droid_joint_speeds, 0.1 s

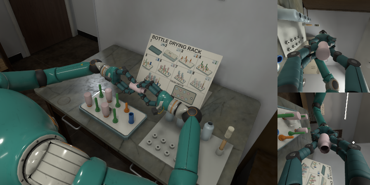R joints 48 56 -8 94 141 -67 -72, 510 -153 976, 3 100 0, 1 -1 100, 31, tips 0 -25 145, 12 23 147, -12 23 147. L joints 72 37 -38 94 -53 39 -66, 511 -108 979, -3 -100 1, -1 1 100, 27, tips 0 22 145, 12 -22 147, -12 -22 147. Torso joints 390. Base. Camera -6 -512 1508, 61 44 -66, 60 -80 1

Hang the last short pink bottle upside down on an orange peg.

[-0.12, 0.10, 0.23, -0.24, 0.14, -0.36, -0.11, 0.70, 0.000, -0.017, 0.000, 0.000, 0.019, 0.001, 0.000, 0.019, 0.001, 0.19, 0.21, -0.07, -0.06, -0.03, 0.32, 0.03, 0.90, 0.000, 0.000, 0.000, 0.000, 0.000, 0.000, 0.000, 0.000, 0.000, 0.000, 0.000, 0.000, 0.00]
